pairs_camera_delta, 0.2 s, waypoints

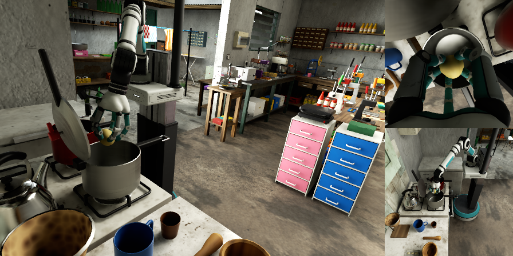R -287 26 780, -27 95 16, 47 -1 88, 43, tips 0 -24 146, 30 -10 146, 19 28 146, -19 25 146, -23 -7 146. Camera 552, 9 -92 -37

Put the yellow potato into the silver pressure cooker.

position x=+0 y=+22 z=+8 rotation rx=+0.2 ry=-0.5 rz=-0.2 grip=-15 thumb thumb_x=+0 thumb_y=+15 thumb_z=-7 index index_x=-20 index_y=+8 index_z=-10 middle middle_x=-14 middle_y=-18 middle_z=-10 ring ring_x=+16 ring_y=-17 ring_z=-11 little little_x=+19 little_y=+6 little_z=-10
